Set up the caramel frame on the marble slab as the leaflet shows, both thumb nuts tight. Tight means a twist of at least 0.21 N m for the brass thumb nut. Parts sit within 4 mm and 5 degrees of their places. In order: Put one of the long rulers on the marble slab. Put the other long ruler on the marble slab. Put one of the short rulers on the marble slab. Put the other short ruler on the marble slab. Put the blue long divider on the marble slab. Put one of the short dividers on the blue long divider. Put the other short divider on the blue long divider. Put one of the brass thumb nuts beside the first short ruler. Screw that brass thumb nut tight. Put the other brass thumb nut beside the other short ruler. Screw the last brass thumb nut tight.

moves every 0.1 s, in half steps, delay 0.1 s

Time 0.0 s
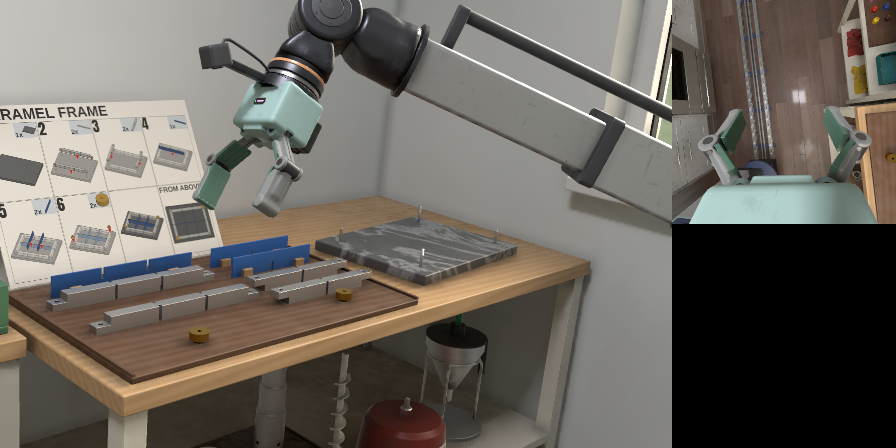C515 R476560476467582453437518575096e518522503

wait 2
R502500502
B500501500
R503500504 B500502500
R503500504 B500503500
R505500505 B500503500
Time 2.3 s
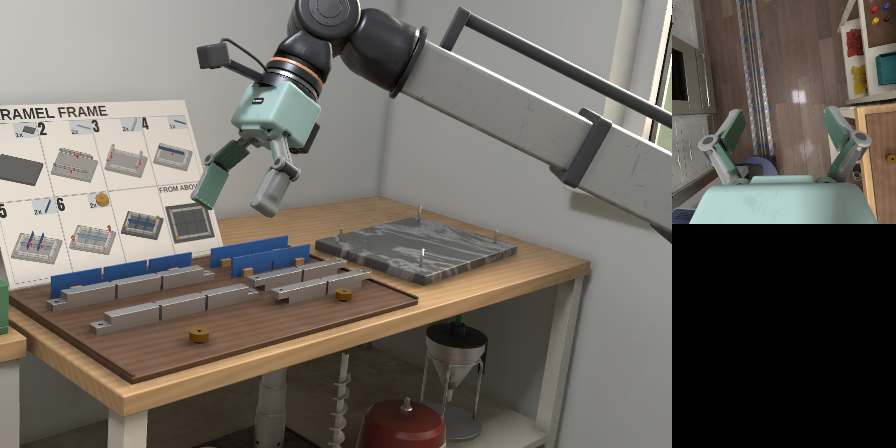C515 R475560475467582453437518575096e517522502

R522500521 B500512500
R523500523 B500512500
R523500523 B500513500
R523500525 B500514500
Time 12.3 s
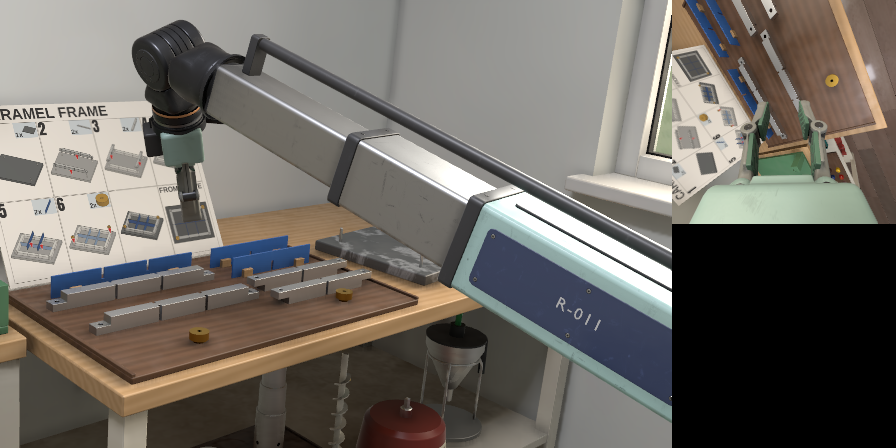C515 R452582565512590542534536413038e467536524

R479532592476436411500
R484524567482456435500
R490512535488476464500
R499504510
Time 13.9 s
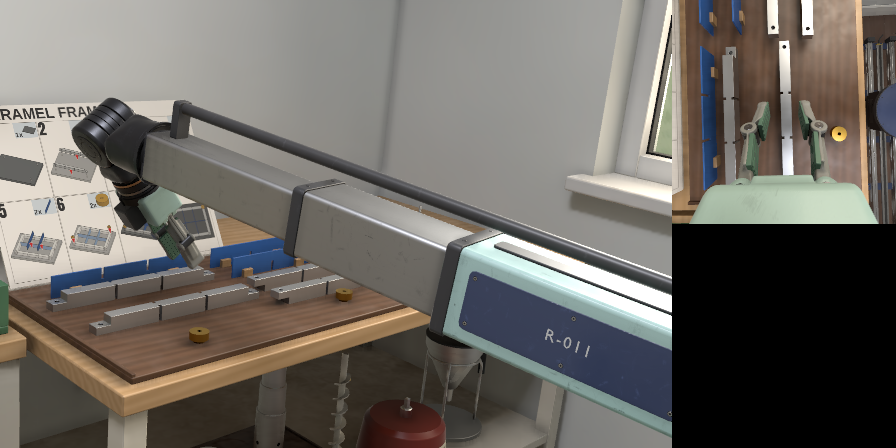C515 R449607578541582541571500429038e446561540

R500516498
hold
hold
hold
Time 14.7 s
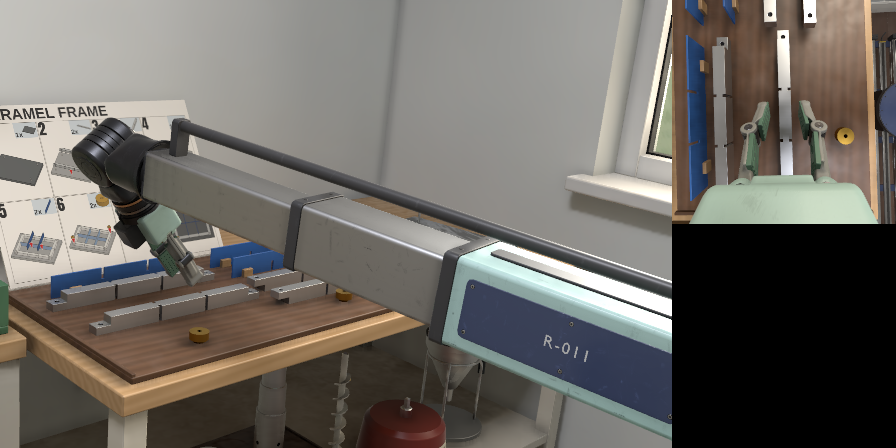C515 R449612578540582541571500429038e446567540

R500536500
R500550498
R500552498
R500544498
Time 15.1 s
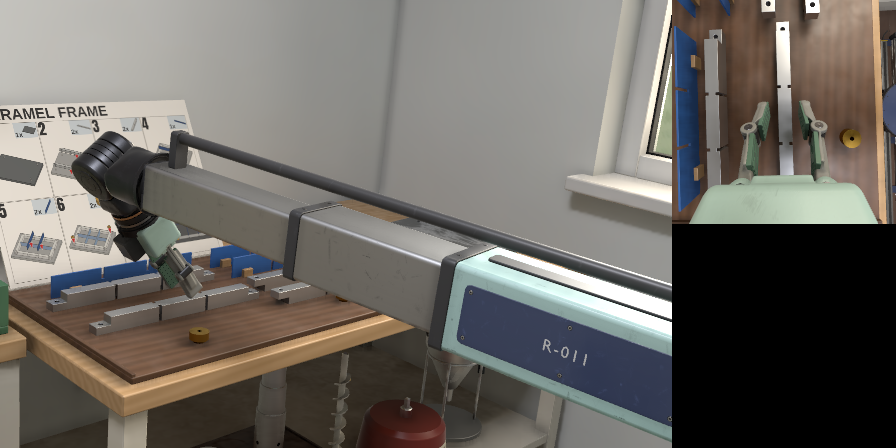C515 R449618578541582541571500429038e446573539

R500538500
R500524500
R500512500
hold
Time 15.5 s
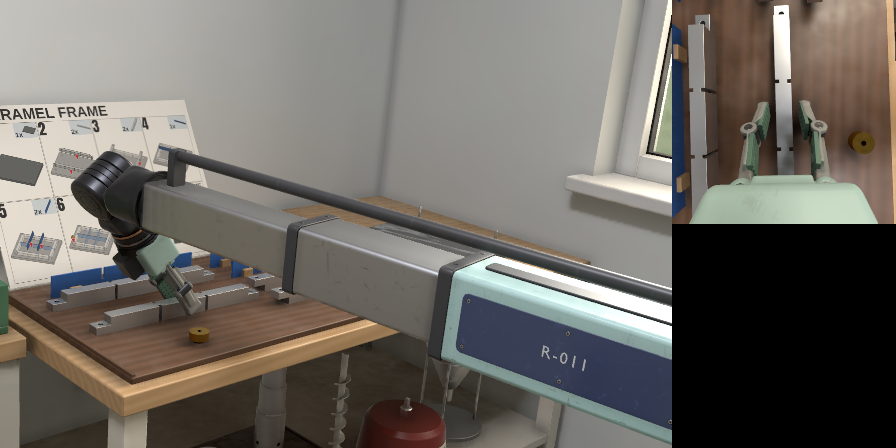C515 R449623578541582541571500429038e446577539

R500500500498502502462
R500500500
R500500500500500500500
hold
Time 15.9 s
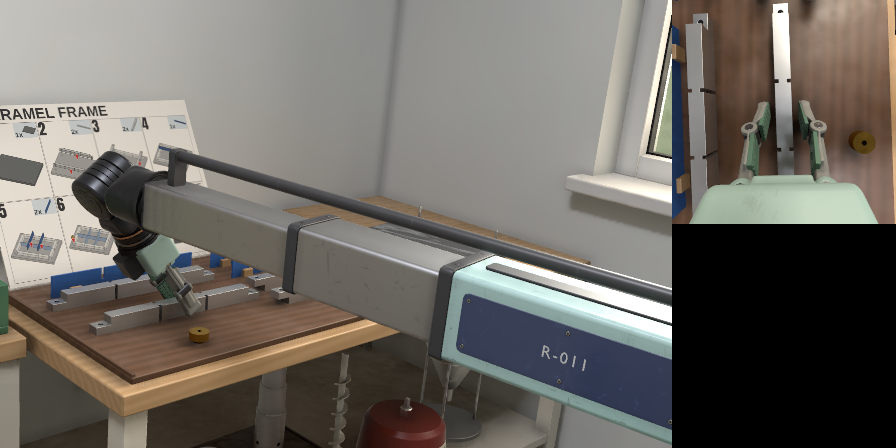C515 R449623578540582540570500429020e446577540

hold
R500500500500500500500
hold
hold
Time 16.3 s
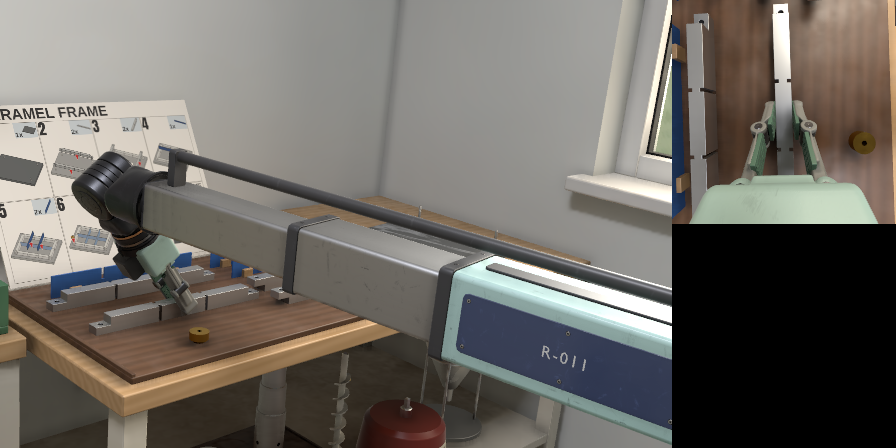C515 R449623578540582541571500429020e446577540

R500462500
R504424502
R516392514
R535388528
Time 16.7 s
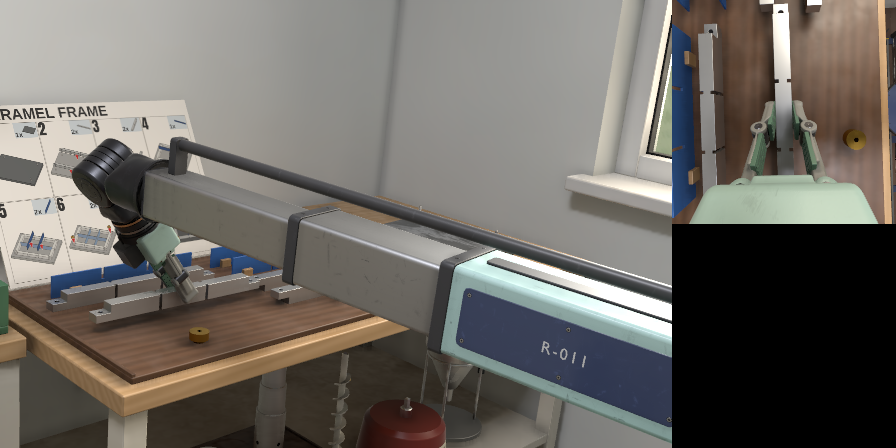C515 R450614578540582541571500429020e447569540

R566410556
R593432580500498500500
R615452596
R622460605500496500500
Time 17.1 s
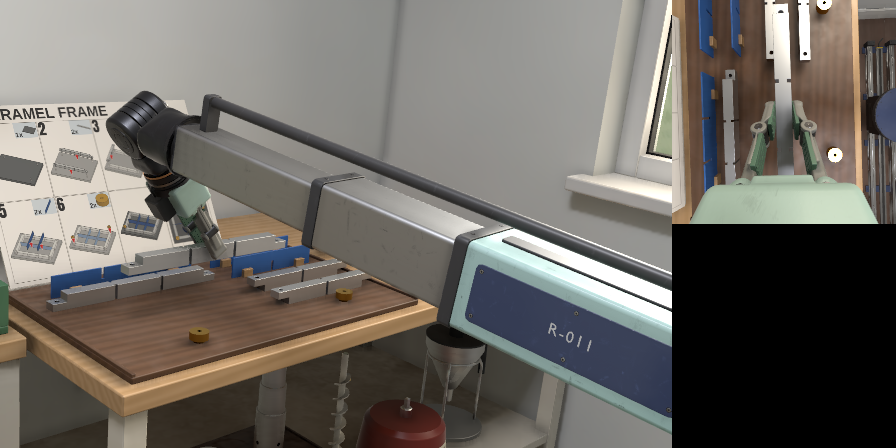C515 R460602587540582540571500430020e454559546

R624464606
R626468606500496498500
R626470608
R626470608502496498500
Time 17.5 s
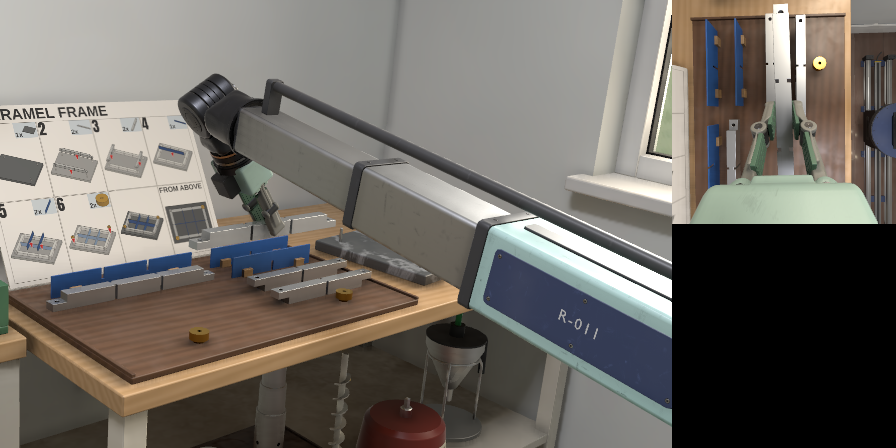C515 R481597605539582541573500431020e473554561

R626472608
R626476606502496500500
R626480606
R626482608500496500500
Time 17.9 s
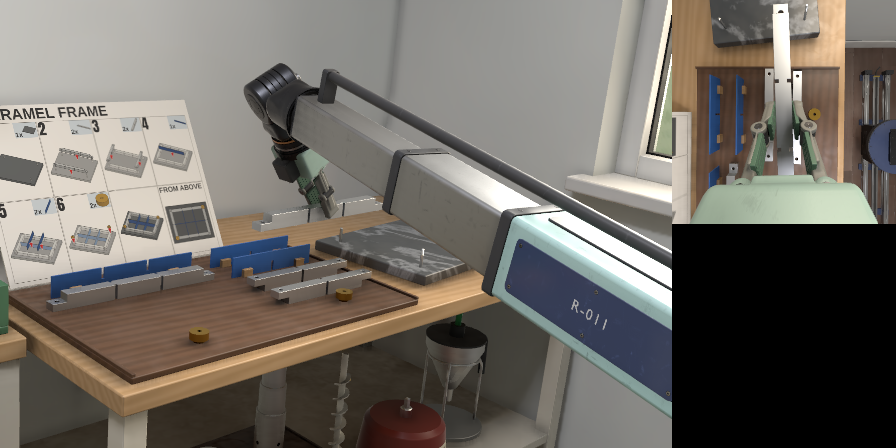C515 R504592625538582542574500433020e496549581

R626484608
R626486608
R626490608500498498500
R626492608502496498500
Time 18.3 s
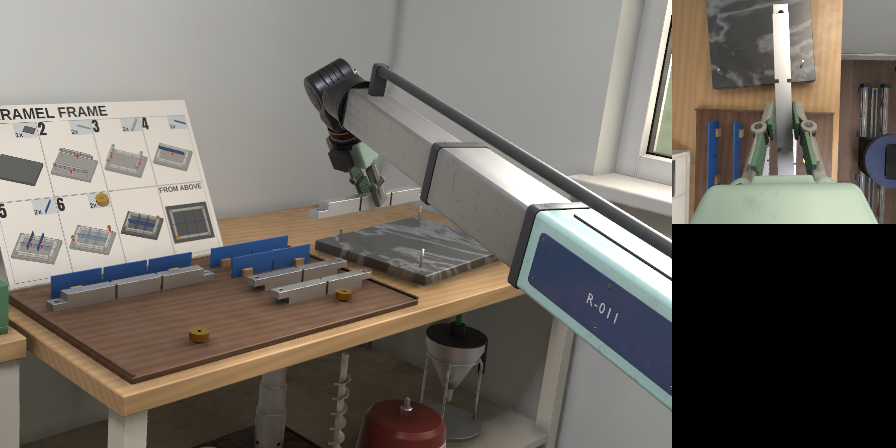C515 R525590644537582543575500434020e515547597

R626496608
R628496608502496500500
R626498608
R628498608500496500500
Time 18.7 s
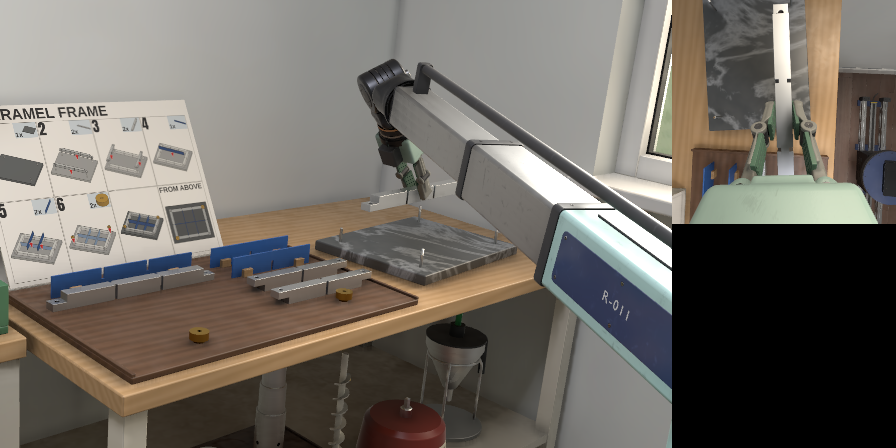C515 R544590660537582544576500435020e529547610

R626498608
R621498601
R586498573
R548498538
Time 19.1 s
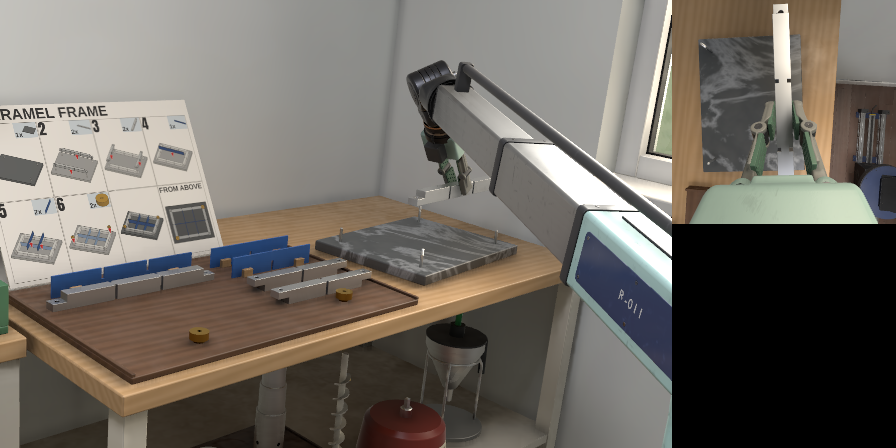C515 R566590679536582544577500437020e551547630

hold
hold
hold
hold
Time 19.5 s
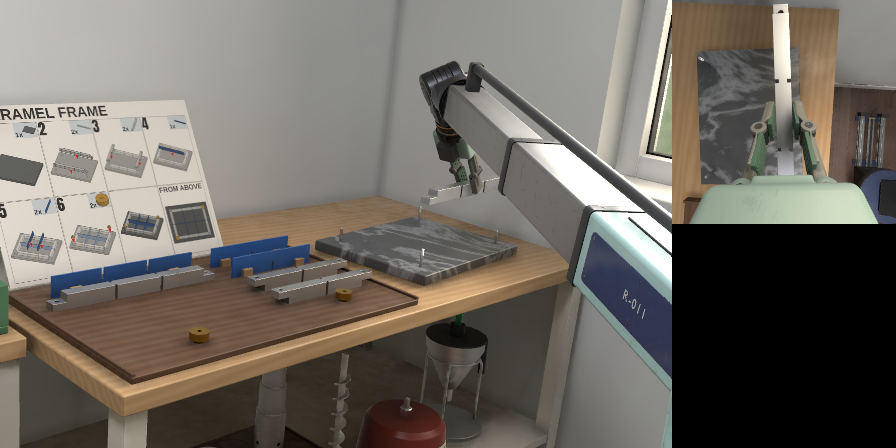C515 R568590681536582544577500437020e553547631

hold
hold
R498498500500498500500
hold
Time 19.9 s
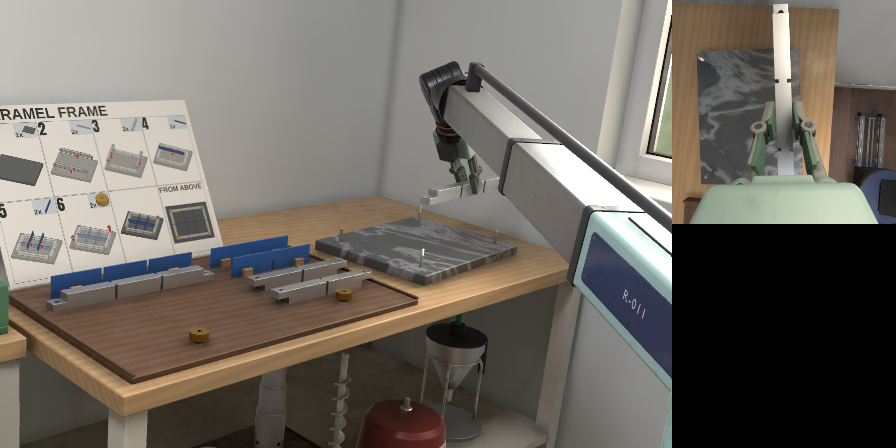C515 R568590681536582544577500437020e553547631

hold
hold
R500534496
R501572494
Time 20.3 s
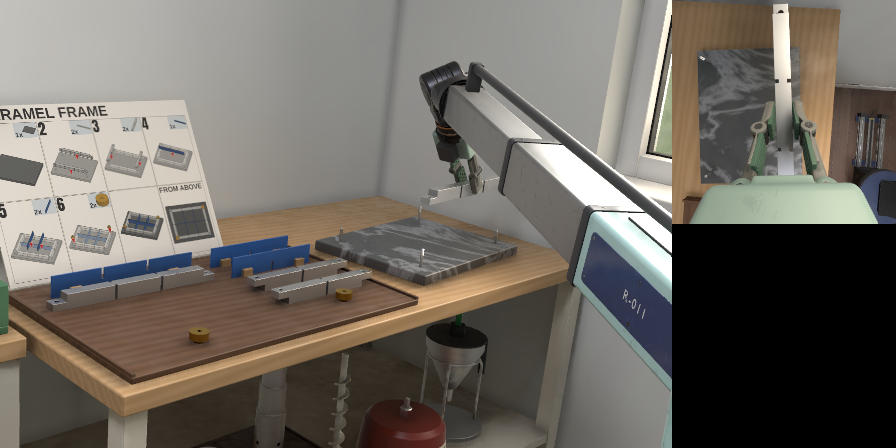C515 R568591681536582545578500437020e553548631

R501602492
R499604492
R499574492
hold
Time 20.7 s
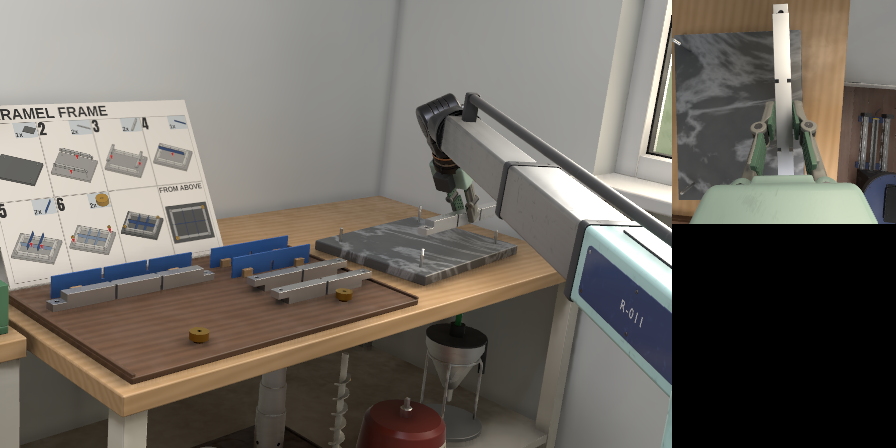C515 R568606680536582545578500437020e553560630

R500510498
hold
hold
hold
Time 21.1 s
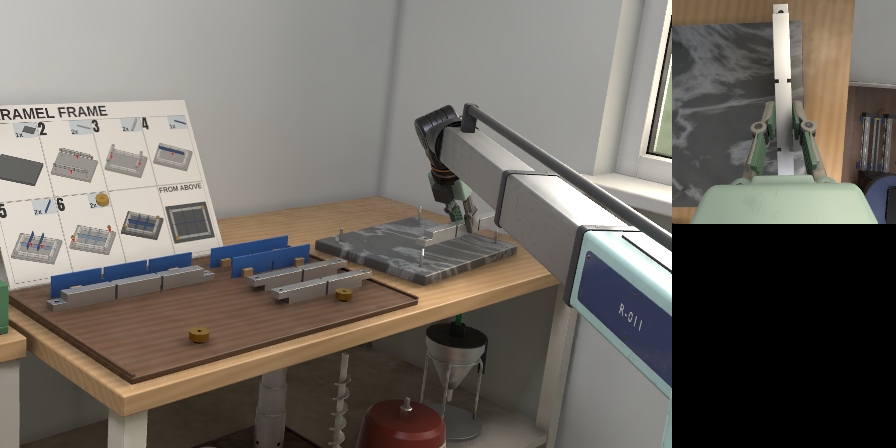C515 R568609679536582545578500437020e553564629

hold
hold
R500500500
R500504502
